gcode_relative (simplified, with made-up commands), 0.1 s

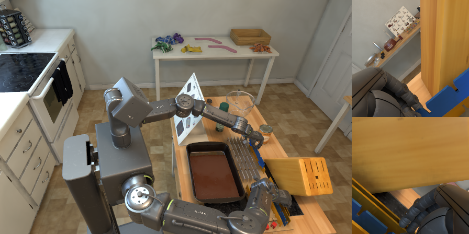R 679 -256 973, 20 -4 -98, 95 -23 21, 5, tips 12 31 104, 20 49 105, 5 48 105, -8 34 56, -18 33 50. L 742 33 1017, 16 -4 -99, -96 22 -17, 0, tips 13 -35 103, 20 -44 105, 6 -44 105, -8 -35 47, -18 -35 43. Base. Camera 41 -575 1894, 27 72 -64, 94 -33 3

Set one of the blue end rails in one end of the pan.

T1 G91 G1 X0.0 Y0.0 Z0.0 A0.0 B0.0 C0.0 S5.1
